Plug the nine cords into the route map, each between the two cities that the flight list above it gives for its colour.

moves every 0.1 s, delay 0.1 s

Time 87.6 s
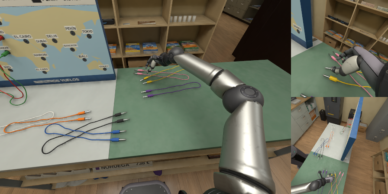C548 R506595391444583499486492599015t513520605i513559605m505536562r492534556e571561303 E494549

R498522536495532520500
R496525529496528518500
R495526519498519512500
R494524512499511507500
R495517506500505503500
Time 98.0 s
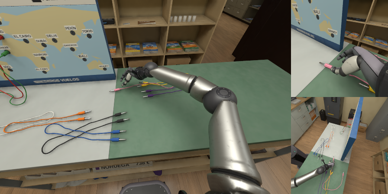C548 R470605372434572478468500595016t512519604i513560606m506537562r492533555e561568308 E494549

hold
hold
hold
hold
R492502499500501499500
R485506499
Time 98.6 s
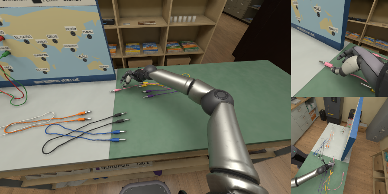C548 R470607372434572478468500595016t512519604i513560606m506537562r492533555e560570308 E494549

R480511498
R480515498500501499500
R484518498
R489520498t500503500i500498500
R494520499t501504500i501494499
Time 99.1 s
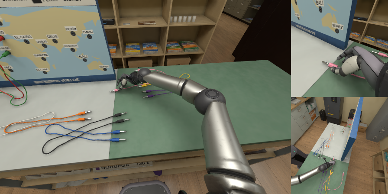C548 R463613372435573478469500595016t512519604i513560606m505537562r492533555e555571309 E494549

R497517499t500502500i500498500
Rt500504499i500495499
R499505499t500499500i499502500
Rt500499500
Rt500502501i500497501
